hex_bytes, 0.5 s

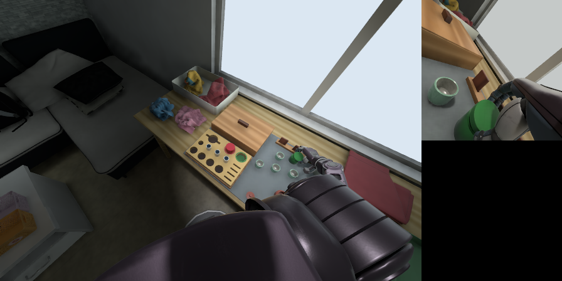R 482 696 342, -1 97 26, -1 -26 97, 45, tips 13 10 104, 20 68 105, 5 67 105, -8 36 47, -18 35 42. Base. Head -21 57. Camera 1510, 0 84 54, 100 0 0

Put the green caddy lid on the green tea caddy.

80182A854A277F97FDA09800800800800800800800800800800800800800800800800800800800800
